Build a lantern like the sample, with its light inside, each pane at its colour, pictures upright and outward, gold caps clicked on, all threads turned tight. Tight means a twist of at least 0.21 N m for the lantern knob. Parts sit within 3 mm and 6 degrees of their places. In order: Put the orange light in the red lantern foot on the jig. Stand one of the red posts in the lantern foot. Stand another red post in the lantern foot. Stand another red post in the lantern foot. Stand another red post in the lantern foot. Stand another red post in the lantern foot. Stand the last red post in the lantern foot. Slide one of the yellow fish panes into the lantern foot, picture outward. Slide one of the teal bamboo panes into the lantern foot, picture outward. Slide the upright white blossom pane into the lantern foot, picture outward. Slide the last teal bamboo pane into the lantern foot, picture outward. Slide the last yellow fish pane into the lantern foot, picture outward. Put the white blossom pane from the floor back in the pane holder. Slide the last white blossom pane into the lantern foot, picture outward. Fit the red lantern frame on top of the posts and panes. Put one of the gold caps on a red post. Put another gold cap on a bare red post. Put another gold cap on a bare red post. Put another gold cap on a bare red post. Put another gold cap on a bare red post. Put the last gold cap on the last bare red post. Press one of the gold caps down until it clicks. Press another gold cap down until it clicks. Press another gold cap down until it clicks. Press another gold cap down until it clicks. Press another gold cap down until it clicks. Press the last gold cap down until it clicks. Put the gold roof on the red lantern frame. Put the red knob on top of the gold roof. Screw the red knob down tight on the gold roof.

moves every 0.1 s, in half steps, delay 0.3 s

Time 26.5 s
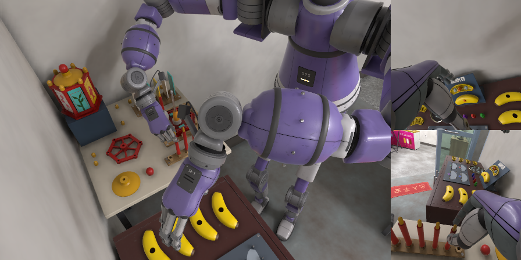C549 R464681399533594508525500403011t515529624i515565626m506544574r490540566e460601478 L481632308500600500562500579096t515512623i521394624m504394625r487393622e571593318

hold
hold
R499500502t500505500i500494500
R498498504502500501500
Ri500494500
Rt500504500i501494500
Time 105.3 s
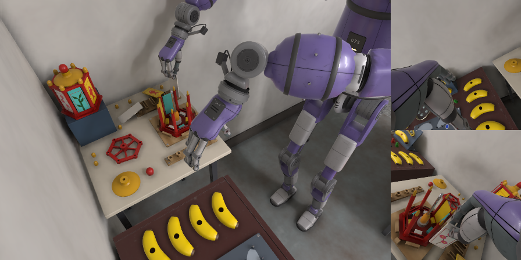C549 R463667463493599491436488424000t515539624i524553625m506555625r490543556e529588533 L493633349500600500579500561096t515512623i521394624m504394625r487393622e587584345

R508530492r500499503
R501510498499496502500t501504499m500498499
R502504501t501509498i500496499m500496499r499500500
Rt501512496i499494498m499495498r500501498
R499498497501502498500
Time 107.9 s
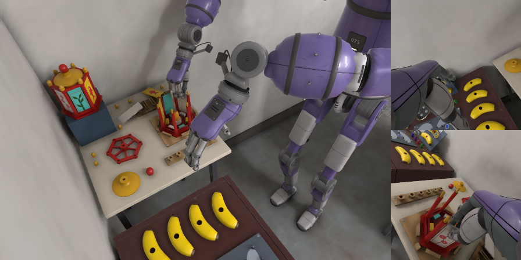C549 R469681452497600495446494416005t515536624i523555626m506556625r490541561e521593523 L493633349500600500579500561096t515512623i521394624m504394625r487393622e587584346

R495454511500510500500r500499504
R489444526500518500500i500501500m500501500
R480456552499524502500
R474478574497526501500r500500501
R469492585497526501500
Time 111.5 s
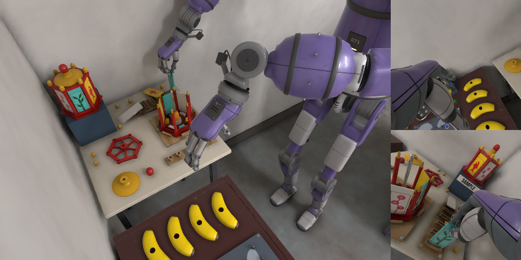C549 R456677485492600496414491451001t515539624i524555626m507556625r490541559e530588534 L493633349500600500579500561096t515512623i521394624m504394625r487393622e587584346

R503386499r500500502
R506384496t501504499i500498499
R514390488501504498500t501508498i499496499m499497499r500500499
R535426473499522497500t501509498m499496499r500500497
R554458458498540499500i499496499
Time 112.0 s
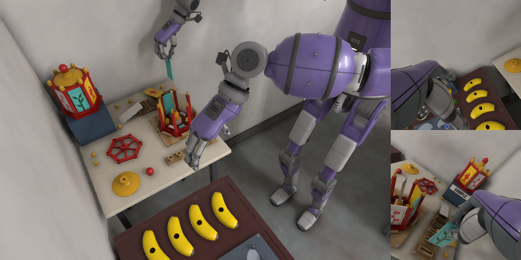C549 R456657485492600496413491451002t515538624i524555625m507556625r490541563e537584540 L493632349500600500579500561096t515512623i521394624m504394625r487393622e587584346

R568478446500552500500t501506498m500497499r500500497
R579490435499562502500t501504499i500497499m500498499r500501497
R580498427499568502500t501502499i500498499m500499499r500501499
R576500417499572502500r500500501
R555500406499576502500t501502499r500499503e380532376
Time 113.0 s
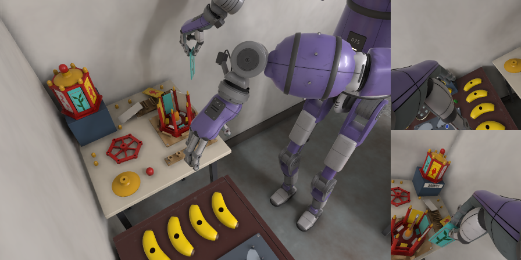C549 R482638454488599502409488540002t515538624i524554625m506556625r490541561e517588518 L493632349500600500579500561096t515512623i521394624m504394625r487393622e587584346

R463552424501548503500t500502499r500500501e497488362
R478584458499524502500i500498500m500499500e505504411
R490608487t500502500r500500501e507528453
R498620499r500500501e507552473
R500610500i499499499e508556480
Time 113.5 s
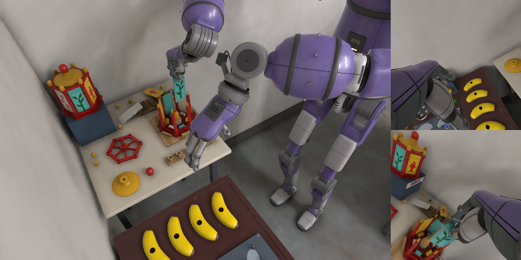C549 R470645428492599511447487584001t515538624i524554625m506556625r490541562e505585472 L493633349500600500579500561096t515512623i521394624m504394625r487393622e587584346

R502590501m500499499r500500501e510548482
R500560500
R500530500
hold
Rr500500501
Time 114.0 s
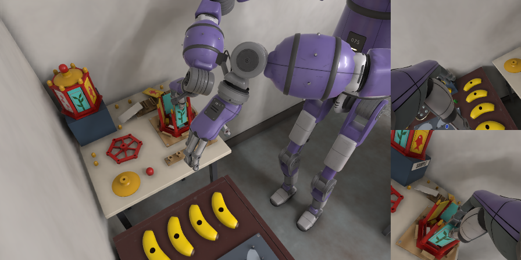C549 R469672426493599511449487585002t515538625i524554626m506556626r490541563e508596463 L493633349500600500579500561096t515512623i521394624m504394625r487393622e587584346

hold
R498500506496504498500
R491500516490516494500
R489504521487520490500
R493510517492514492500
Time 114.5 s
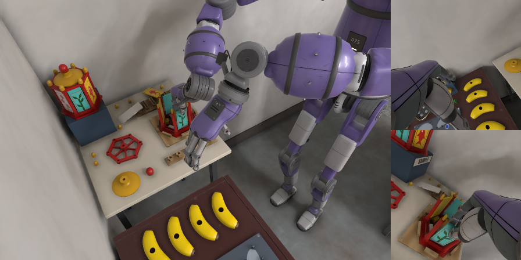C549 R469676426492599510449487585002t515538625i524554625m506556625r490541564e508598462 L493633349500600500579500561096t515512623i521394624m504394625r487393622e587584346

R498518506
R500520500
R501518498
hold
hold
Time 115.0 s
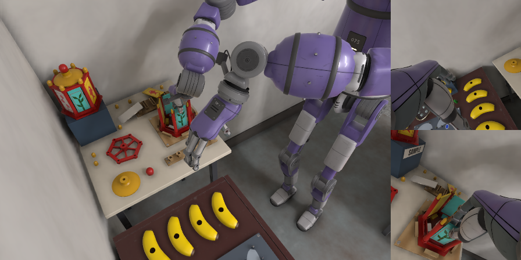C549 R467679429498600504459495591002t515538625i524554625m506556625r490541565e508599465 L493633349500600500579500561096t515512623i521394624m504394625r487393622e587584346

hold
R500496500
R500488500498500499500
R503488493492498494500
R508492486484496491500
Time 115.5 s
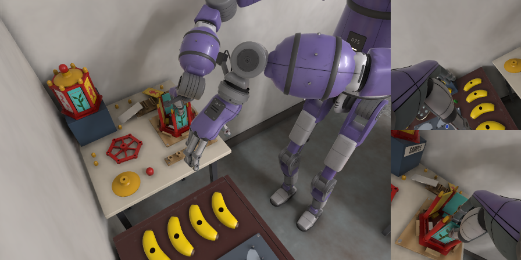C549 R468680429498600504458495591002t515538625i524554625m506556625r490541565e509601464 L493633349500600500579500561096t515512623i521394624m504394625r487393622e587584346

R507494488
R502498494494498498500
R499500497498500499500
hold
R499500502
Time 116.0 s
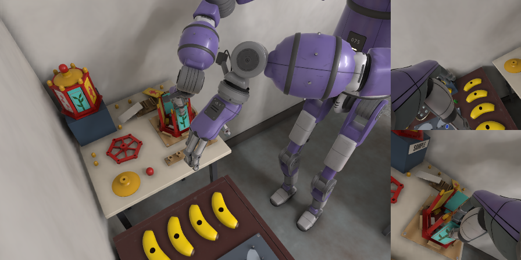C549 R469678427502600497457504590002t515538625i524554625m506556625r490541565e508599467 L493632349500600500579500561096t515512623i521394624m504394625r487393622e587584346

R496500509504502502500
R492502514506502502500
R493504512506502502500
R496506509504500502500
R498512504
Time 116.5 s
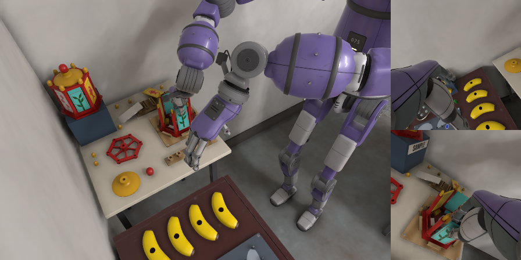C549 R468678428502600498457503590002t515538625i524554625m506556625r490541565e508599468 L493633349500600500579500561096t515512623i521394624m504394625r487393622e587584346

R499516502
R500520500
R500520500e503506488
R501512498e500500489
Re500500496
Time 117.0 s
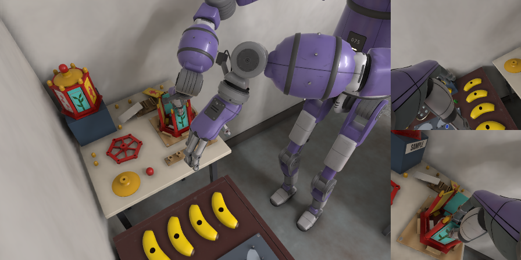C549 R467681429501600500458501591002t515538625i524554625m506556625r490541565e508601467 L493633349500600500579500561096t515512623i521394624m504394625r487393622e587584346

hold
hold
R499502502
hold
hold
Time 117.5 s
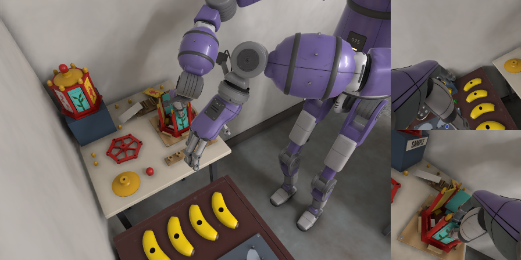C549 R467683429501600500458500591002t515538625i524554625m506556625r490541565e508601465 L493632349500600500579500561096t515512623i521394624m504394625r487393622e587584346

hold
hold
hold
hold
hold
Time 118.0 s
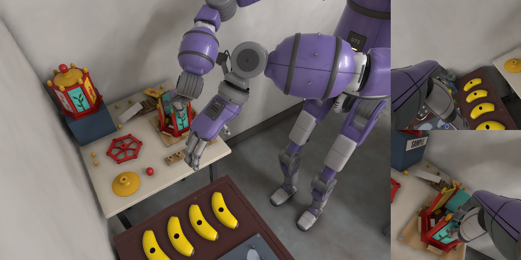C549 R467683429501600500458501591002t515538625i524554625m506556625r490541565e508601466 L493633349500600500579500561096t515512623i521394624m504394625r487393622e587584346

Rt500501499
Rt500501500i500499500m500500501
R500502500500498500500t500499500i500501500m500501500
R500500500t500499500i500502500m500502500
R500496500500500500500t500498500i500503500m500503500
R498490499500502500500t500497500i500503500m500503500
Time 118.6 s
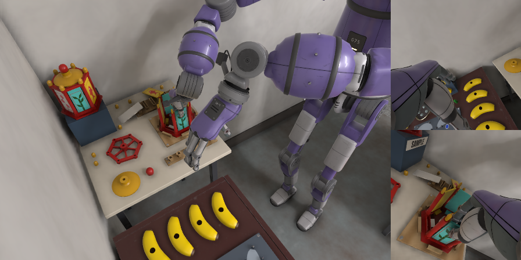C549 R467683429501600500458501591002t515538625i524554625m506556625r490541565e508601466 L493633349500600500579500561096t515512623i521394624m504394625r487393622e587584346

R498476499t500494500i500506500m500506500
R500462500m500504500r500500501
R502452501m500502500
R500448500t500499499r500499501
R500448500
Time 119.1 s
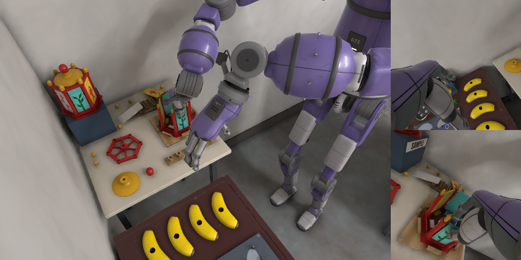C549 R467681429501600500457500591010t515534625i524558625m506560625r490541565e508600466 L493633349500600500579500561096t515512623i521394624m504394625r487393622e587584346

R501448498
R500448500e494468508
R500450500
R500470500
R500490500
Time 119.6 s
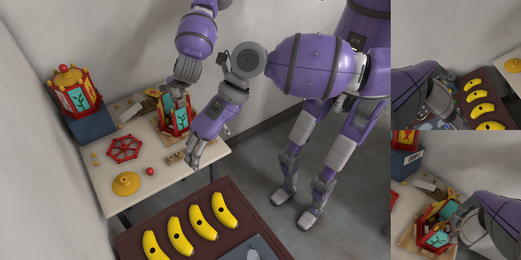C549 R467667429501600500457501590016t515531624i524562625m506562625r490540566e506593471 L493633349500600500579500561096t515512623i521394624m504394625r487393622e587584346

hold
hold
R500500500
B501500501
B508497507
B520491518
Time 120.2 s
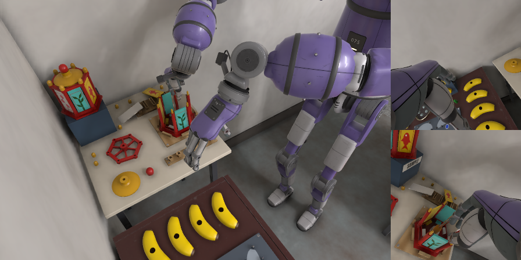C549 R467660429501600500458501591016t515531624i524562625m506562625r490540566e506589472 L493633349500600500579500561096t515512623i521394624m504394625r487393622e587584346

B533485530
B545481540
B552479546
B554478548
B550479545
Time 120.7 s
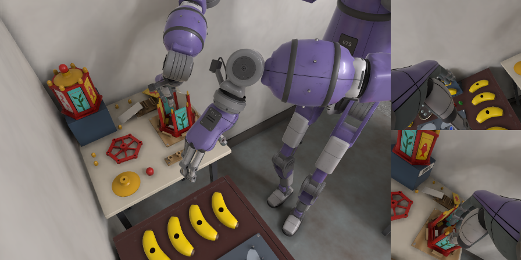C549 R458660417501600500452501588016t515531624i524562625m506562625r490540566e496589464 L489632339500600500575500566096t515512623i521394624m504394625r487393622e583584342

B543482540
B532486530
B518492517
hold
hold
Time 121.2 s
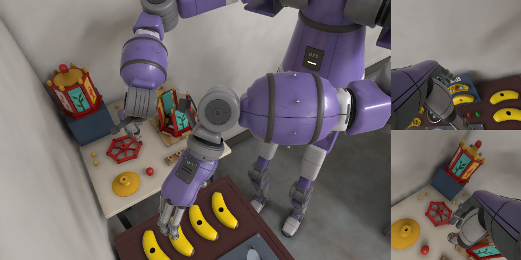C549 R436661383501600500438501579016t515531624i524562625m506562625r490540566e466589435 L479633311500600500563500577096t515512623i521394624m504394625r487393622e572584330

hold
hold
hold
hold
hold
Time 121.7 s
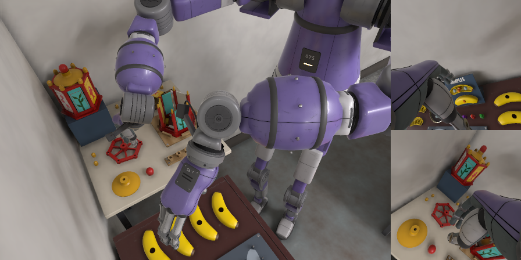C549 R435660380501600500437501577016t515531624i524562625m506562625r490540566e462589430 L480632308500600500562500579096t515512623i521394624m504394625r487393622e571584328

hold
hold
hold
R500496500 L500496500
R500494500e492502503 L500494500e502502490
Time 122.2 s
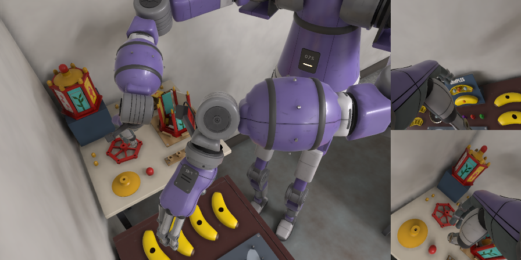C549 R435660380501600500437501577016t515531624i524562625m506562625r490540566e462589430 L480632308500600500562500579096t515512623i521394624m504394625r487393622e571584328

Re482508506 L500494500e500508478
R500500500e475516507 Le499518471
Re475518509 Le500518470
R498494499e475522509 L500494500e499522471
R500500500e477526508 Le497524475
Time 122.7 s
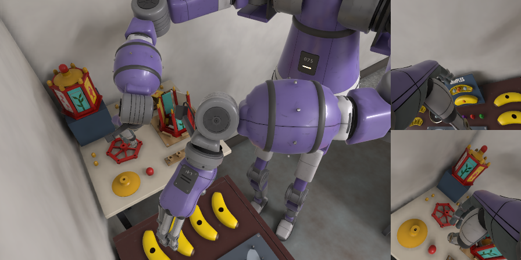C549 R435661380501600501437500577016t515531624i524562625m506562625r490540566e460590430 L479633308500600500562499579096t515512623i521394624m504394625r487393622e571585326

Re482522506 L500498500e497520481
R500500500e490518504 Le496516488
R500502500e494512500 L500502500
hold
R500502500
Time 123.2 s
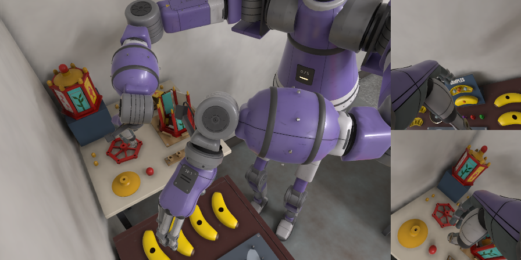C549 R435660379501600500437501577016t515531624i524562625m506562625r490540566e454596432 L479632308500600500562500579096t515512623i521394624m504394625r487393622e570591319

hold
L500504500
hold
R498504510500504500500t500495500i500505500m500505500
R492512536500514500500t500490500i500511500m500511500e496490520
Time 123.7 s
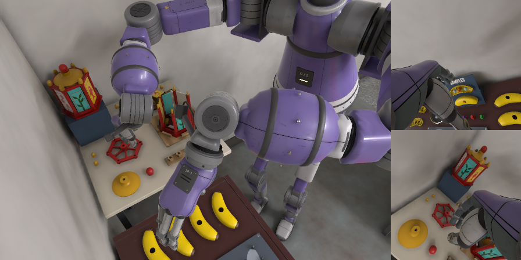C549 R435660379501600500437501577016t515531624i524562625m506562625r490540566e453598433 L479632308500600500562500579096t515512623i521394624m504394625r487393622e570593318

R483522562501522498500t500485500i500516500m500516500e495492539
R476526583501530498500t500485500i500515500m500515500e494504556
R474530598503536499500i500510500e495512565
R475532600503538499500e497512568
R476530598501536498500
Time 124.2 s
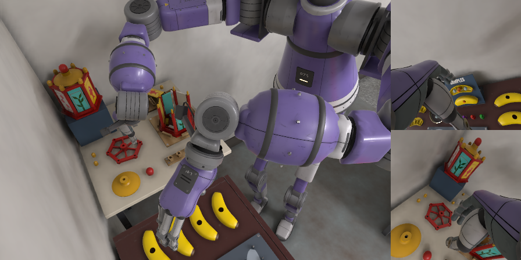C549 R432663389501600500446501584040t515520624i524575625m506575625r490540566e452597437 L479632308500600500562500579096t515512623i521394624m504394625r487393622e570593318

R476530598501536498500
R478532604503538499500
R484532600501538498500
R490532602501538498500
R494532604501536498500
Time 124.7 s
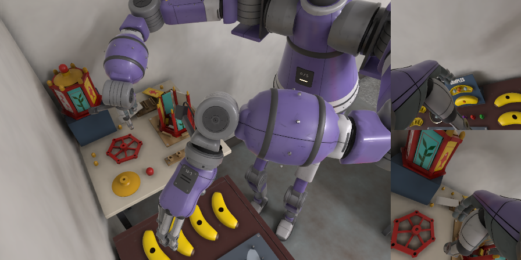C549 R426671416503600500478500598055t515512624i524582625m506582625r490540566e452600455 L479632308500600500562500579096t515512623i521394624m504394625r487393622e570593318

R499530601501536498500
R503530601501536498500
R509530599501536498500
R513532603501538498500
R517532600501536498500
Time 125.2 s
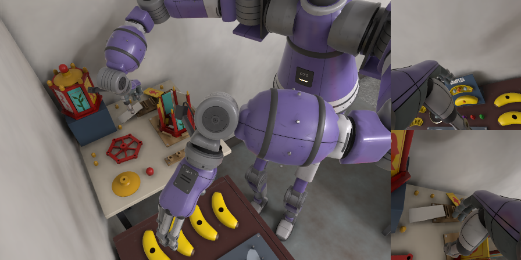C549 R424680443505600499513500599055t515512624i524582625m506582625r490540566e456602472 L479632308500600500562500579096t515512623i521394624m504394625r487393622e570593318

R519532601500536500500
R519534599500536500500
R519540599501538498500
R518546588501536498500
R512546564500528500500
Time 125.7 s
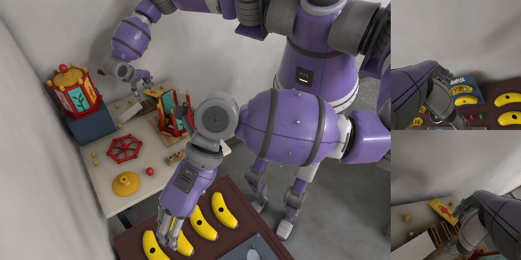C549 R429689470505600498546500589055t515512624i524582625m506582625r490540566e462601486 L479632308500600500562500579096t515512623i521394624m504394625r487393622e570593318

R506540542500520500500
R503520519500510500500
hold
R500500500
hold
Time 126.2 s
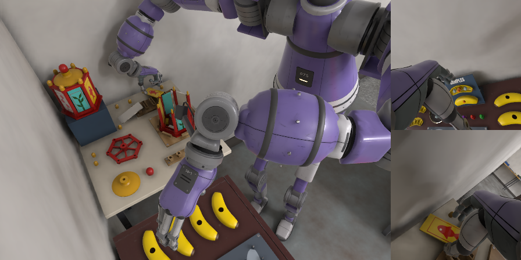C549 R432700488505600496567499574055t515512624i524582625m506582625r490540566e464603489 L479632308500600500562500579096t515512623i521394624m504394625r487393622e570593318

R499504497
R497512497498500499500
R497520497
R498522499
R500520500
R500514500
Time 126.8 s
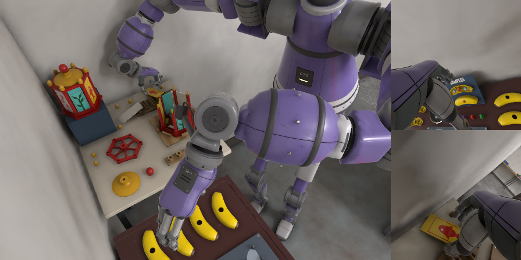C549 R432701488505600496568499574055t515512624i524582625m506582625r490540566e464603488 L479632308500600500562500579096t515512623i521394624m504394625r487393622e570593318

R501510498
hold
hold
hold
hold
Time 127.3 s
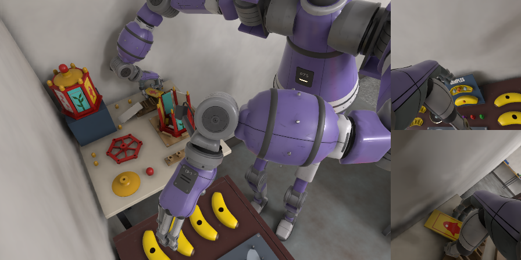C549 R432706488506600495568500574055t515512624i524582625m506582625r490540566e462606485 L479632308500600500562500579096t515512623i521394624m504394625r487393622e570593318

R500502500501498498500t500505501i500496500m500496500
Rt500506500i500495500m500495500
Ri500495500m500495500
Rt500505500i500495500m500495500
R501502503t500504500i500495500m500495500
Rt500504500i500495500m500495500
Rt500505500i500495500m500495500
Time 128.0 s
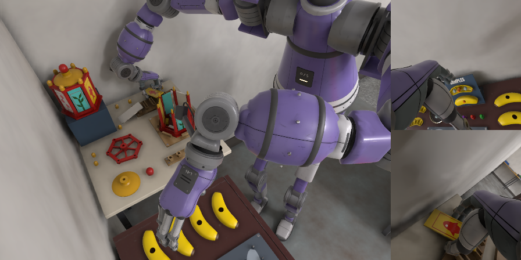C549 R432705487506600495567500574048t515515624i524577625m506577625r490540566e462606485 L479633308500600500562500579096t515512623i521394624m504394625r487393622e570593318

R500500500t501502500i500499500m500499500
R500498500t501507499i500498499m500498499r500500499
R500496500500502500500t501512499i499496499m500497499r500500497
R500490500t501513498i499494499m500495498
R500484500i499493499m500494498r500500497
